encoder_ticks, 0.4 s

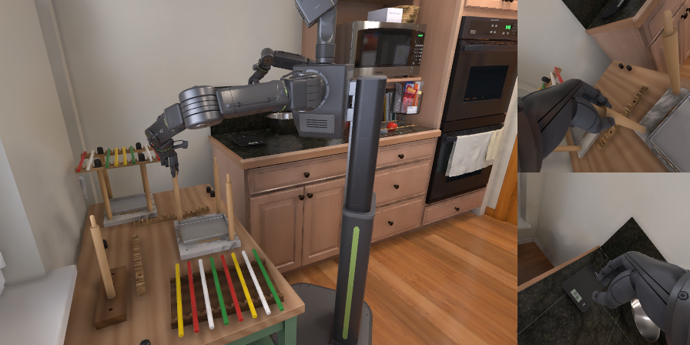R joints 137 80 -121 109 72 -81 57, 492 -430 472, 0 0 -100, 88 -48 0, 18, tips 13 24 104, 20 55 105, 5 55 105, -9 34 55, -18 33 50. L joints 87 53 -108 86 116 -39 -44, 557 227 234, -1 1 -100, -49 87 1, 13, tips 13 -26 105, 20 -51 106, 5 -52 105, -9 -36 47, -18 -35 43. Torso joints 836. Base. Camera -127 1069 614, 35 -87 -35, -93 -37 -2
3607,2953,667,3294,2863,1129,2695,18,13,24,104,20,55,105,5,55,105,-9,34,55,-18,33,50,3036,2653,817,3021,3367,1603,1551,13,13,-26,105,20,-51,106,5,-52,105,-9,-36,47,-18,-35,43,836,0,0,2048

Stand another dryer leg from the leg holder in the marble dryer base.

3607,2953,667,3294,2863,1128,2695,18,13,24,104,19,55,106,5,55,105,-9,34,55,-18,33,50,2968,2599,921,2886,3480,1401,1218,1,14,-42,99,18,-41,102,5,-46,102,-9,-37,47,-18,-35,43,836,0,0,2048
